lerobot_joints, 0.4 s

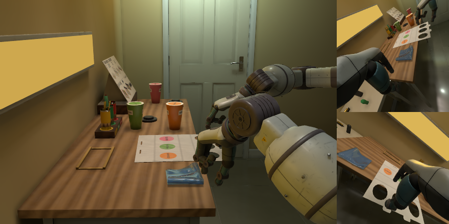R joints 50 81 -22 138 42 -65 58, 605 -339 953, 21 0 -98, 98 1 21, 46, tips 21 12 153, 21 103 155, 9 55 93. L joints 76 45 -33 116 73 -75 -4, 695 125 981, 9 -14 -99, -57 80 -17, 20, tips 21 -29 153, 23 -86 155, 9 -54 93. Torso joints 388. Base. Camera 802 932 1359, 1 -97 -25, -100 -1 -1
{"right_j1.pos": 50.0, "right_j2.pos": 80.8, "right_j3.pos": -22.1, "right_j4.pos": 138.2, "right_j5.pos": 42.0, "right_j6.pos": -65.1, "right_j7.pos": 58.0, "right_grip.pos": 39, "right_thumb_x.pos": 20.9, "right_thumb_y.pos": 12.2, "right_thumb_z.pos": 153.3, "right_index_x.pos": 21.5, "right_index_y.pos": 102.8, "right_index_z.pos": 154.7, "right_middle_x.pos": 8.6, "right_middle_y.pos": 54.6, "right_middle_z.pos": 92.9, "left_j1.pos": 76.0, "left_j2.pos": 44.7, "left_j3.pos": -32.6, "left_j4.pos": 116.4, "left_j5.pos": 73.0, "left_j6.pos": -74.8, "left_j7.pos": -3.7, "left_grip.pos": 17, "left_thumb_x.pos": 21.3, "left_thumb_y.pos": -29.5, "left_thumb_z.pos": 153.1, "left_index_x.pos": 22.5, "left_index_y.pos": -86.3, "left_index_z.pos": 154.9, "left_middle_x.pos": 8.9, "left_middle_y.pos": -54.2, "left_middle_z.pos": 93.3, "t1.pos": 388.0, "forward.pos": 0.0, "left.pos": 0.0, "turn_left.pos": 0.0}

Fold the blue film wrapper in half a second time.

{"done": true}
